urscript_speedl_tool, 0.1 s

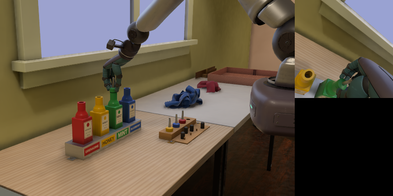R -126 259 1221, 0 100 0, -75 0 66, 22, tips 15 26 124, 21 63 125, 4 63 126, -12 58 122, -28 60 109. Base. Camera 458, 0 24 97, 100 -1 0

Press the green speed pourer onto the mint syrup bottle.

speedl(in_tool([0.000, 0.000, 0.000, 0.00, 0.00, 0.00]), a=5)
rq_move(236)
set_thumb([0.000, 0.000, 0.000])
set_index([0.000, 0.000, 0.000])
set_middle([0.000, 0.000, 0.000])
set_ring([0.000, 0.000, 0.000])
set_little([0.000, 0.000, 0.000])
set_base([0.000, 0.000, 0.00])
